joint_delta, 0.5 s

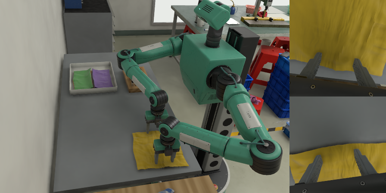R joints 82 -5 -97 102 -99 86 21, 377 163 29, 1 0 -100, -100 7 -1, 66. L joints 78 81 -94 132 -102 79 139, 391 366 28, 0 -1 -100, -100 6 0, 66. Torso joints 567. Base. Camera 739 1104 938, -24 -79 -57, -97 25 6

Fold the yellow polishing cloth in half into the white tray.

R500494502508497506559500 L503490506486508504444500 B500500500
